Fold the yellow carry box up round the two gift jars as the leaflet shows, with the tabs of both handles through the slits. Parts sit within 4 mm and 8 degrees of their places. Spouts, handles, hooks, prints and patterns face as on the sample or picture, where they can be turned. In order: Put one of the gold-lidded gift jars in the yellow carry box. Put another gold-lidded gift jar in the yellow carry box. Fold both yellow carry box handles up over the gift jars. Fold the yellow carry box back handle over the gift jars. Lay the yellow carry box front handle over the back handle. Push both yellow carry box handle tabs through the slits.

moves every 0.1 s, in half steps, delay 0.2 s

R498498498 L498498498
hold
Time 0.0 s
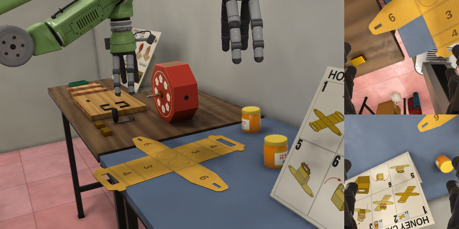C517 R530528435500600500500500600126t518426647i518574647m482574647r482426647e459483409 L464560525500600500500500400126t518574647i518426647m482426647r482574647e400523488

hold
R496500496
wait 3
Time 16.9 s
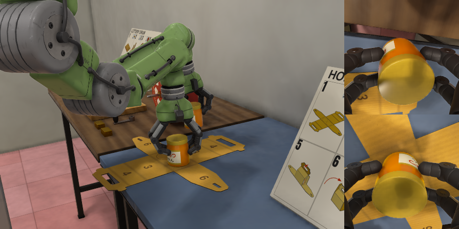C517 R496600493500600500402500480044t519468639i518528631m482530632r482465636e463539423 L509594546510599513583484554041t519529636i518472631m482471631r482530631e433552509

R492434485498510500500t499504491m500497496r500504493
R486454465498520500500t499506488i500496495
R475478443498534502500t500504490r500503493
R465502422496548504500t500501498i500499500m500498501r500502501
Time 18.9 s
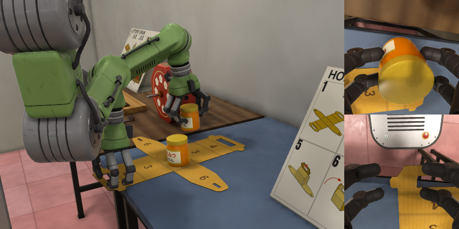C517 R457604462491599495448500585047t518468630i518531631m482531630r482468631e457545388 L505594540511599513583484554041t519529636i518472631m482471632r482530631e428553506

L448502418500500500500
L457506427
L466510437r501489496
L476514446
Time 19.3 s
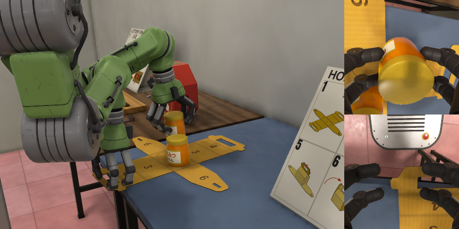C517 R457604462491599494447500585047t518468630i518531631m482531630r482468631e457545389 L493594522511598514583483554041t519529636i518472631m482471632r482530631e414554499

L483514460
L489510473
L494504485
hold
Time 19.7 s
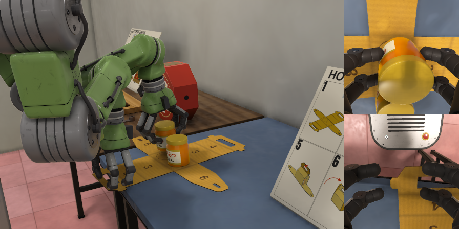C517 R457604462491599494447500585047t518468630i518531631m482531630r482468631e457545389 L488597510511598514583483554041t519529636i518472631m482471632r482530631e406555498

Li501510497r501489497
Li501510497r501489497
Lm501511495
Li501510496m501511495r501489497
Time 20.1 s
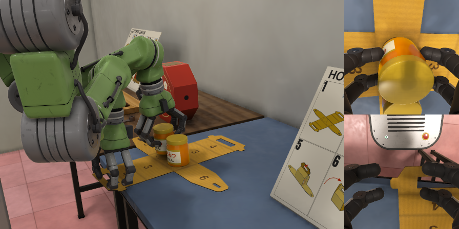C517 R457604462491599494447500585047t518468630i518531631m482531630r482468631e457545389 L487598508511598514583483554041t519529636i518472631m482471632r482530631e406555498

L500500498i501510496m501511495r501489497
L502506498i501510496m501511495r501489497
L502512496i501510496m501511495r501489497
L500512496i501510496m501511495r501489497
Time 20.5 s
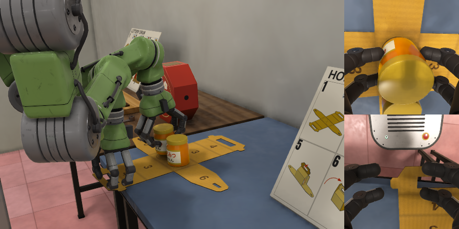C517 R457604462491599494447500585047t518468630i518531631m482531630r482468631e457545389 L487598508511598514583483554041t519529636i518472631m482471632r482530631e406555498

L500512498i501510496m501511495r501489497
L498510500i501510496m501511495r501489497
L498506500t500497499i500505498m500506498r500494499
Lt500499500i500501500m500501500r500499500
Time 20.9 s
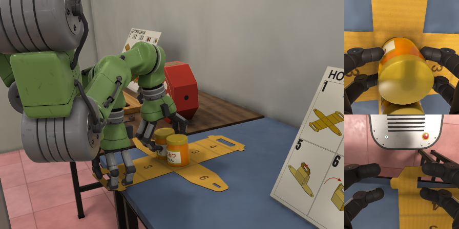C517 R457604462491599494447500585047t518468630i518531631m482531630r482468631e457545389 L488601508511598514583483554041t519529636i518472631m482471631r482530631e406555498

L498502498t500500501i500499501m500499501r500501500
L498500500t500502503i500498501m500498501
L498490500i500497500m500497500r500501499
L498474500t500503504i500496500m500496500r500502501
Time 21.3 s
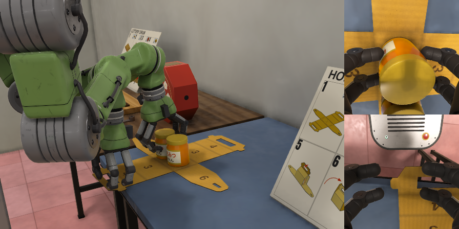C517 R457604462491599494447500585047t518468630i518531631m482531630r482468631e457545389 L488601508511598513583484554043t519531637i518472631m482470631r482532632e406555498

L500454498t500505504i500491507m500491507r500508508
L500432500t500505501m500493507r500506507
L509428505t500498495i500505498m500506498r500493497
L530446515498500502500t500487489i500513494m500513494r500487493
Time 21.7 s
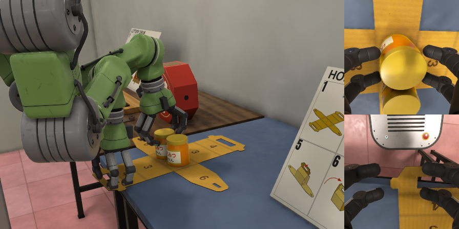C517 R457604462491599494447500585047t518468630i518531631m482531630r482468631e457545389 L488594508511598514583483554054t519535642i518465635m482464635r482537636e406554498

L555472526495502505500t500486491i500512494
L577496535493502507500t500491494i500508498m500509498r500492498
L589512540495500507500t500499498i500506499m500506499r500494499
L591522542495500505500m500505499r500495500
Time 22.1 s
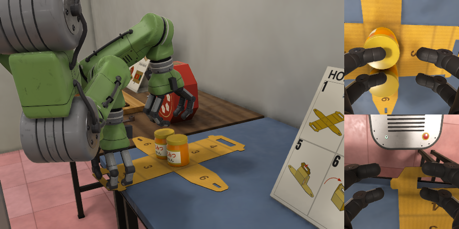C517 R457604462491599494447500585047t518468630i518531631m482531630r482468631e457545389 L496585512509599511583486553033t519523632i518474631m482474631r482526631e416551499

L587532540492502503500t500499500i500503500r500496500
L583544537492502503500t500495499i500501499m500502499r500499499
L579554535495502505500t500493498i500505498m500505498r500496498
L576560533494502503500t500501500i500501500m500501500r500499500
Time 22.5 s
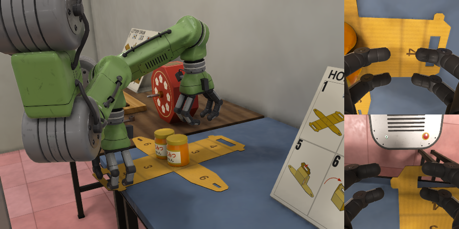C517 R457604462491599494447500585047t518468630i518531631m482531630r482468631e457545389 L515591520504600505584494553028t519523631i518479631m482479630r482521631e437547503

L568554530494502503500t500500499i500505499m500504499r500495499
L551540522t500502501i500498501m500498501r500501501
L532526514500500498500
hold
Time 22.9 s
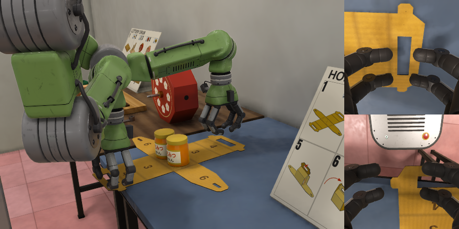C517 R457604462491599494447500585047t518468630i518531631m482531630r482468631e457545388 L531602527499600500585501552022t519520630i518482630m482482630r482518630e454542509

L500502500
hold
hold
hold
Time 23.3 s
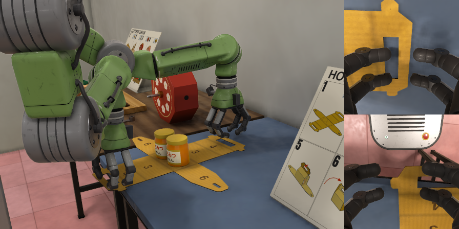C517 R457604462491599494447500585047t518468630i518531631m482531630r482468631e457545388 L534605528500600500585500553024t519520630i518480630m482480630r482520630e459539510

hold
L500500500
hold
L498500500
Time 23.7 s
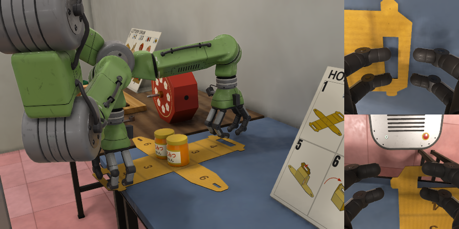C517 R457604462491599494447500585047t518468630i518531631m482531630r482468631e457545388 L534605528500600500585500553024t519520630i518480630m482480630r482520630e459540510

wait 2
R498508500 L498506500
R496516502 L498516500
R496520502 L498520498
R496520502 L498518498
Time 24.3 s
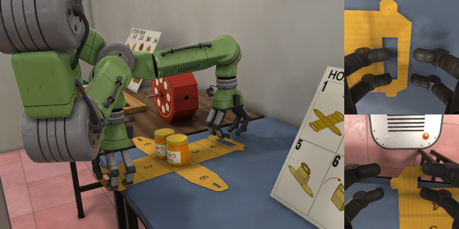C517 R457605462491599494447500585047t518468630i518531631m482531630r482468631e457545388 L534606528500600500585500553024t519520630i518480630m482480630r482520630e459540510

R498518500 L500514500
R498512498t500502500i500497500m500497500r500502499 L500510500t500496500i500502500m500502500r500498500
Rt500504500i500495500m500495500r500504500 Lt500494500i500505500m500505500r500495500
Ri500495500r500505501 L496502498
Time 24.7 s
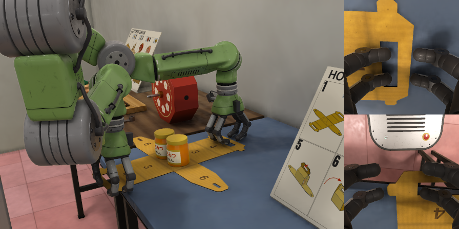C517 R456609462491599494447500585047t518468630i518531631m482531630r482468631e457547389 L534610528500600500585500553024t519520630i518480630m482480630r482520630e459540510

Rt500506500i500495500m500495500 Li500505500m500504500r500495500
Ri500495500m500495500r500505500 Lt500503500i500505500m500504500r500495500
Rm500500501r500505500 Lm500504500r500495500
Rt500502500m500501500r500501500 Li500504500m500504500r500501500
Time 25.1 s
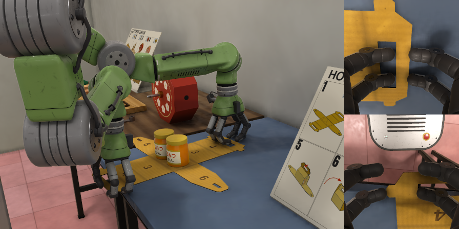C517 R456610462491599494448500585038t518473630i518527631m482527630r482472631e457547389 L534610528500600500585499553015t519515630i518485630m482484630r482515630e459540510

Rt500497500m500499499r500501499 Li500500501m500504500r500501500
Rt500499499i500496498m500494498r500505498 Lt500497500i500502499m500502499r500497499
Rt500501499i500495498m500493498r500506498 Lt500495498i500505497m500504497r500493497
Rt500503499i500495498m500492498r500507498 Lt500493498i500507496m500507496r500490496
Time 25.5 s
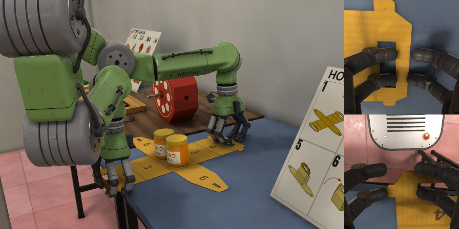C517 R456610462491599495448500585031t518476630i518523631m482527631r482473631e457547389 L534610528500600500585499553015t519518630i518488630m482488630r482515630e459540510

Rm500493498 Lt500495498
L498502500
Li500508496
hold
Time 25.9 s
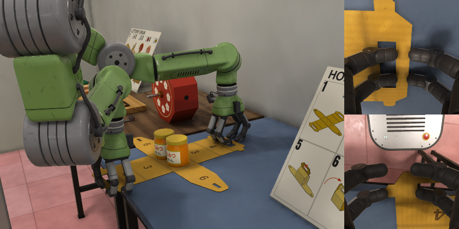C517 R456610462491599495448500585025t518477629i518518628m482525630r482474630e457547389 L534610528500600500585499553011t519515630i518487630m482487630r482515630e459540510

L498496500502502498500
L496488498503502494500
L496474498509500487500
L492464497512500480500
L489456495515500474500
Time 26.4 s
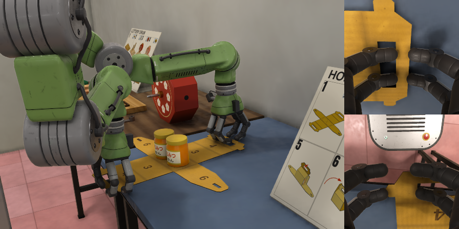C517 R456610462491599494448500585025t518477629i518518628m482525630r482474630e457547389 L534609528504600502585496552011t519515630i518487630m482488630r482515631e457541510

L487452491517500472500
L483448490517500474500
L478448488515500476500
L476448485515500476500
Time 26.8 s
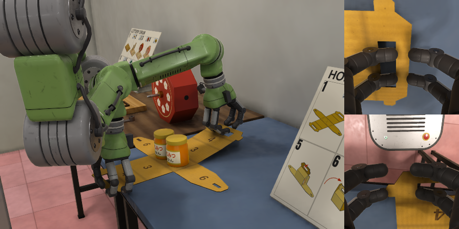C517 R456610462491599494447500585025t518477629i518518628m482525630r482474630e457547389 L533599527523596514582473551011t519515630i518488631m482488631r482515631e445548505

L472450483514502478500
L470452481510502483500
R500500502 L467458480509500487500t500498498i500506496m500506496r500492496
R500494502 L470466481507500491500t500499500i500503498m500499501r500498499
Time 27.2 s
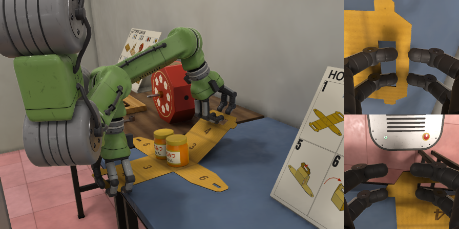C517 R456610462491599494447500585025t518477629i518518628m482525630r482474630e457547389 L528587525539589524576454547011t519515630i518487631m482488631r482515631e432553501

R500486502 L474476483505500493500t500501500i500500499m500494503r500501500
R502472502i500499500m500493498 L485486490t500503501i500495502m500493503r500503500
R504460502t500501499i500498499m500492497r500508497 L494494499500502502500t500508501i500489502m500488502r500509501
R507452505498502502500t500502500m500491497r500509497 L500504514499510512500t500512501i500485501m500485501r500513501
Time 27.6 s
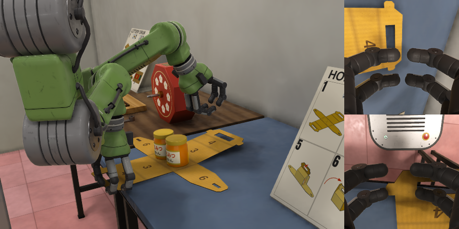C517 R456608462491599494447500585025t518477629i518518628m482525630r482474631e457547389 L523580521545585528572447545009t519514629i518489630m482490629r482513630e423554499

R509448509496502504500t500502499i500497499m500490496r500510496 L502512530498518520500t500516501i500482500m500482500r500516500e534496512
R513448509495500507500t500499502i500506503m500502502r500499502 L503518542497526529500t500511502m500487500r500511500e551494520
R515450510495500507500m500505503r500496503 L502520550496532535500
R520452514495500507500 L502522554494536537500i500497500
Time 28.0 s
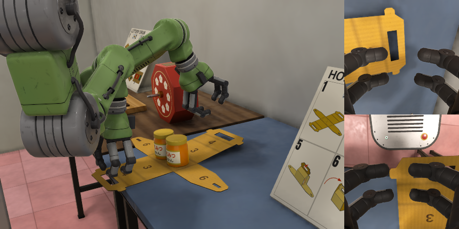C517 R458597463488599493448500585020t518479629i518515628m482517627r482482628e456544391 L523582525539589523581455538039t519528631i518473631m482473631r482527631e426553500

R522454516495500507500t500498501i500505501m500504501r500496501 L502522554492536537500r500501500
R520462512496500504500t500493501i500508500m500508500r500492500 L502522552490536533500t500500499
R515472508498500502500t500492500i500510500m500509500r500491500 L500520550488536532500
R509486505 L499518544487532528500
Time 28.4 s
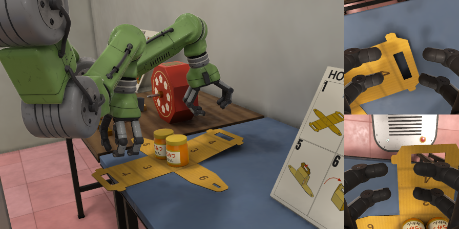C517 R463587466483598490448500586030t518476631i518523631m482523631r482477631e455539398 L523587536517598511597481515048t519532632i518468631m482469631r482531631e440549507

R502496502500498500500t500497499i500504500 L500512534490524519500
R496502496502490500500t500498500 L500506518495514511500
R493504491504482500500t500499500m500501500 L499500506
R492508487508474497500
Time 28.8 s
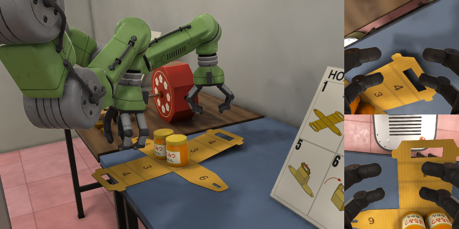C517 R465585467483598489447500585046t518469631i518531631m482531631r482469631e455537401 L523591545500600500600500495047t519532631i518468631m482469631r482531631e451542516

R492510485510468497500
R492512485510464497500
R492512485507464495500
R494510485507466495500
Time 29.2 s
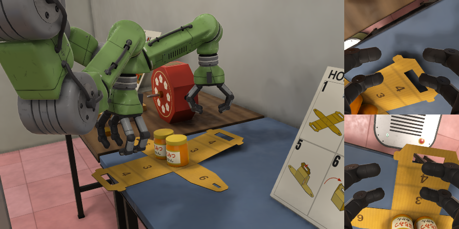C517 R463587465486599492431496572047t518468631i518531631m482531631r482469631e454537397 L523591545500600500600500494047t519532631i518468631m482469631r482531631e452541516

R492510485507466495500
R492510485507466495500e501514474 Le500498500
R492510485507466495500e503520475 Le500496500
R492510485505466495500e503516477 Le500496500
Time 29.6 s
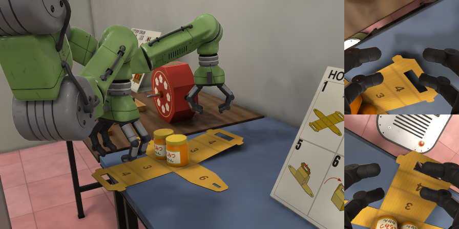C517 R462589461491599494414496551047t518468631i518531631m482531631r482469631e454538391 L523591545500600500600500494047t519532631i518468631m482469631r482531631e452541516

R492510485505464495500e505512477 Le500496500
R492510487505464495500e507512477 Le500496500
R492510487505466493500
R492508487503472494500
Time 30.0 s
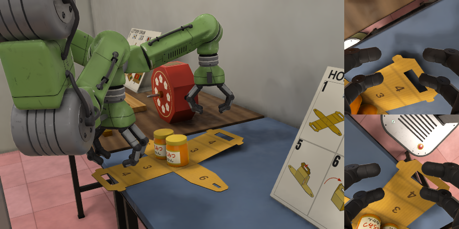C517 R461591458496600498404497526047t518468631i518531631m482531631r482469631e455541385 L523591545500600500600500494047t519532631i518468631m482469631r482531631e452540516

R495508489504478496500
R495504495502486498500
hold
hold
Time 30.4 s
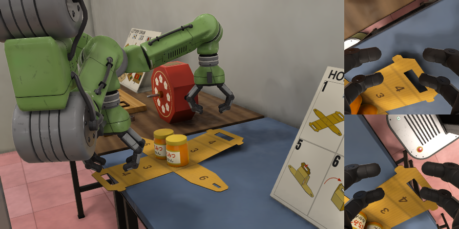C517 R460593456500600500400500507047t518468631i518531631m482531631r482469631e457542380 L523591545500600500600500494047t519532631i518468631m482469631r482531631e452540516

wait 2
R498500498
L496498498
hold
L498498500
hold
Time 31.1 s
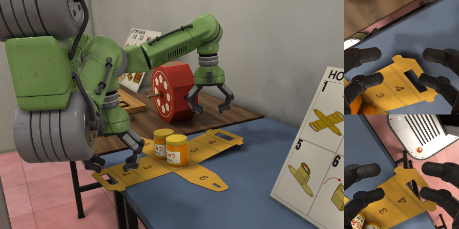C517 R460593456500600500400500506047t518468631i518531631m482531631r482469631e457542380 L523591545500600500600500494047t519532631i518468631m482469631r482531631e452540516

hold
R498510498499500494500 L500510500
R496522496499500488500 L500522502
R491538495499500478500e540522501 L502536504498500500500e500502500
R487552495498500470500e530516502 L505548505e507506505
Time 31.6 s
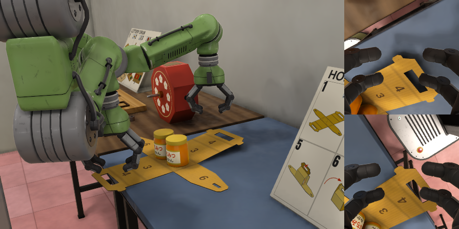C517 R460594456502600500400502506047t518468631i518531631m482531631r482469631e458542380 L523592545500600500600500494047t519532631i518468631m482469631r482531631e452540516

R487558493498500466500 L507556505
R487556493500498466500 L507556505500498500500
R494548497499498472500e528526533 L498546500e504500502
R502536502500500480500 L489532495500500500500
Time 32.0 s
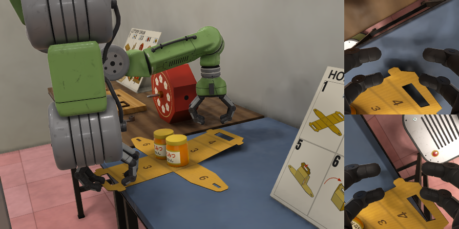C517 R459604455522598498403522506047t518468631i518531631m482531631r482469631e468545383 L524602546499600499600501494047t519532631i518468631m482469631r482531631e453542517

R513518511499500490500 L480514488
R522502514500500498500 L474500485
R522480512501500508500 L474484485
R515462510502500518500 L478470486502500498500
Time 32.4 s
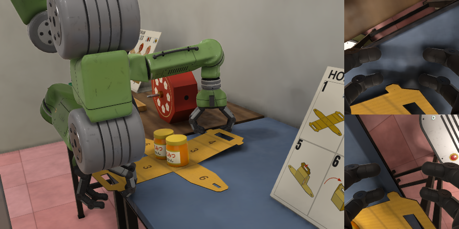C517 R460612456537593498407537505047t518468631i518531631m482531631r482469631e471549388 L523610546498600499600502495047t519532631i518468631m482469631r482531631e452543517

R515448508501500526500 L482456488
R515442508502500530500 L483450490
R520442512502500532500 L480450488
R524446515502500530500 L478454486
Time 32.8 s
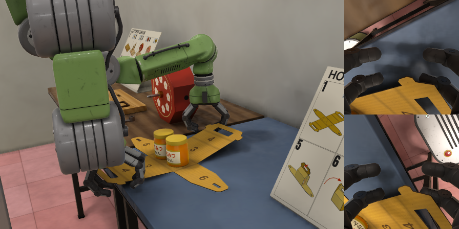C517 R464605458525597498403525505047t518468631i518531631m482532631r482469631e465547384 L518604543500600500600500494047t519532631i518468631m482469631r482532631e447545514

R530450519503500524500 L474456485
R533456520502500516500 L470458483
R537462524m500498500 L467460480
R539468526 L465464478
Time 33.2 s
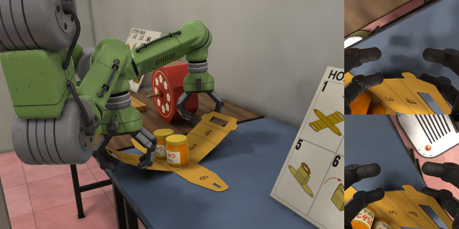C517 R469594461503600500400503505047t518468631i518531631m482533631r482469631e454544386 L514593540500600500600500495048t519532631i518468631m482469631r482532631e443544512

R541472527 L461464476
R543474527m500498500 L459468475500500500500t500502502i500498502m500498502r500500502
R543478525m500498500 L457470473500496500500e464500484
R541480525 L454472471498494500500t500502502i500497503m500497503r500502504
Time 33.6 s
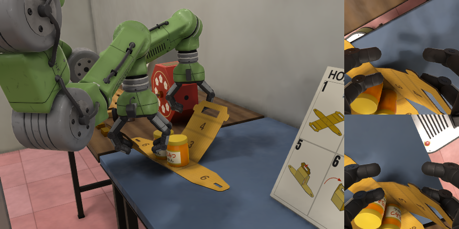C517 R477587467500600500400500505047t518468631i518531631m482532631r482469631e452543396 L506585536500600500600500495048t519532631i518468631m482469631r482533631e437542509

R541480527 L454472471498492502500
R541480527 L452476471500490502500t500502502i500498503m500498503r500503504
R543484525m500498499 L450476470500492502500t500503504i500497505m500497505r500504506
R541488525 L450480470498492502500t499501502i500499502m500498502r500502504
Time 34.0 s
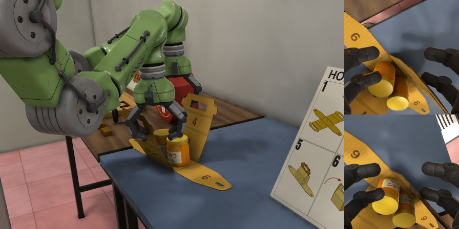C517 R487582472500600500400500505047t518468631i518531631m482531631r482469631e455540406 L497579530501600500600499499053t519534633i518465634m482465634r482535634e428541505

R537490524 L450484470498492502500t499503504i500498503m500498503r500503505
R531494521 L452488469500492500500m500499502
R520496512m500499500 L463494474500486500500t500502502
R508498503500500500500m500500501 L477496477498478502500r500498501
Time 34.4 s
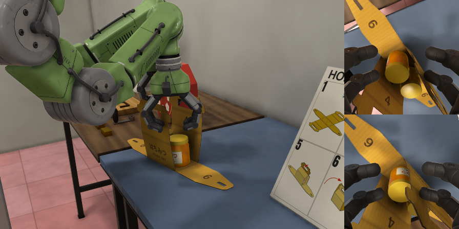C517 R496579478500600500400500505047t518468631i518531631m482530630r482469631e459539414 L487574524500600500600500505057t518536637i518463637m482463637r482540640e418538501

R502498500m500500501 L487498479498472502500r500497500
L496498480500468502500r500497499
R498498496500496500500m500500499 L503498475500464500500
R495500491500492500500 L507500471500464500500t500499498i500503496m500503496r500500501
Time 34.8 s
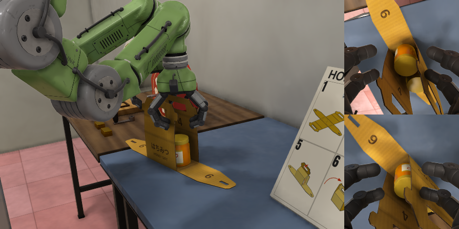C517 R499579480500600500400500505047t518468631i518531631m482531631r482469631e461538417 L481573519500600500598500520060t518538639i518462639m482462639r482540642e411536499

R494500485500486500500m500501500e495502493 L512500466500468500500t500496498i500504500m500504500r500497500e498472498
R495500478500480498500 L518502464500474500500t500491499i500514498m500515498r500485498e506478499
R507502473498474498500e493502489 L518502468500482500500t500484497i500523495m500525494r500472492e510496501
R520510467494470499500 L513504476500490498500t500484496i500524492m500527492r500472491e510508501
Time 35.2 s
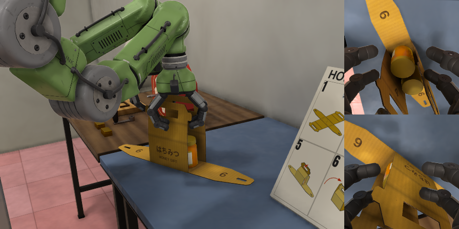C517 R498579478500600500400500499047t518468631i518531631m482531630r482469631e460539416 L483574513500600500589500545057t518536637i518464637m482462637r482540642e410533499

R534512464492468499500 L511506489t500488496i500518493m500521492r500479492e508508501
R543516459490468497500e500494498 L506508497498498500500t500512503i500489498m500490498r500513497e506508501
R542522461490472497500 L502508502t500510498i500484500m500484499r500518495e504506502
R536530466491478495500 L500504500500500500500t500492496i500499500m500499500r500504496
